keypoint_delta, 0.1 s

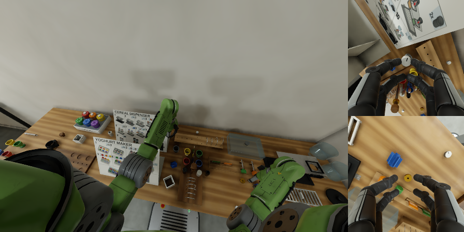R 473 770 144, -1 100 0, -89 -1 -46, 32, tips 18 -24 147, 18 24 147, -18 24 147, -18 -24 146. L -28 666 402, -1 100 -1, 67 1 74, 17, tips 18 16 146, 18 -17 146, -18 -6 143, -18 8 143. Base. Camera 886, -1 77 64, 100 1 0

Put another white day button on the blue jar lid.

R493497500505499503498500498t500500500i500501500m500500500r500500500 L492500501492500488512501510t500494498i500509497m500500500r500500500 B497547500
